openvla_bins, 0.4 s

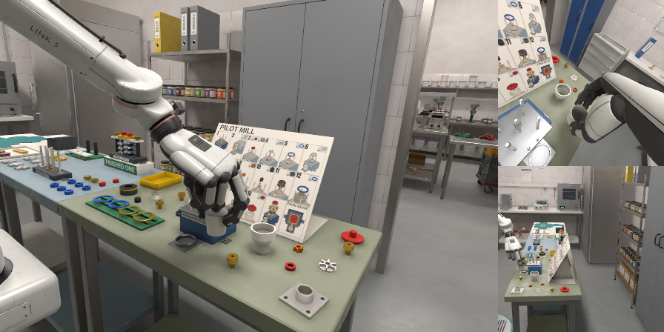R -71 101 620, 2 91 41, 95 10 -28, 41, tips 22 34 176, 34 97 178, 9 96 178, -14 60 80, -31 59 72. Base. Camera 371, 5 -97 -25

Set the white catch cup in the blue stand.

82 124 156 125 182 141 49 128 128 128 128 128 128 128 128 128 128 128 128 128 128 128 128 128 128
